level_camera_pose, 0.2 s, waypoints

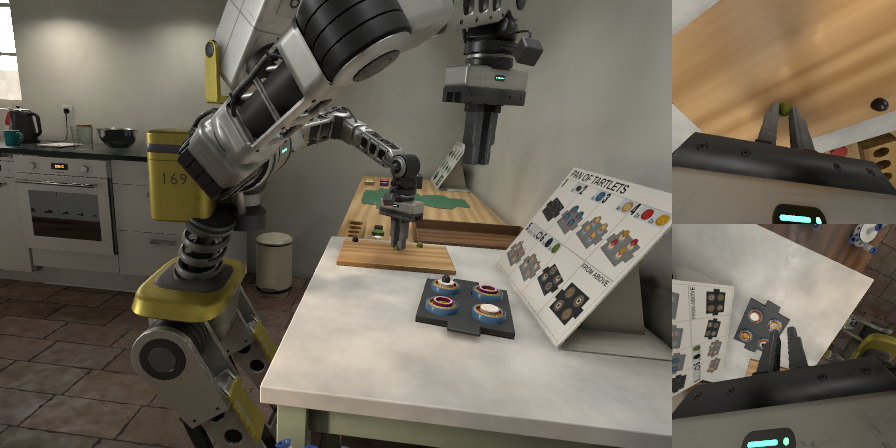R 207 49 623, 0 100 0, -90 0 -44, 12. L 184 329 1099, 0 100 0, -70 0 71, 16. Base. Camera 362, 1 25 97, 100 -5 0
R552512406500600500410500456012 L546582525500600500430500571016 B500500500

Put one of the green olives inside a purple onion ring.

L546579524500600500430500572014
